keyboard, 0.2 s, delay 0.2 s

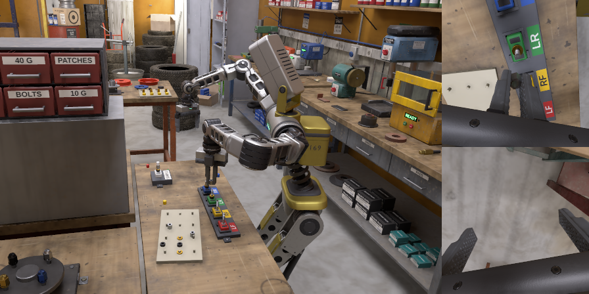R -147 626 1860, 0 100 0, -76 0 -65, 110. L -13 639 1290, 0 100 -1, 97 0 -25, 13. Base. Camera 757, 1 36 93, 100 -4 0

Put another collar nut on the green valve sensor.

L> d1 f1 w1 q19 x13
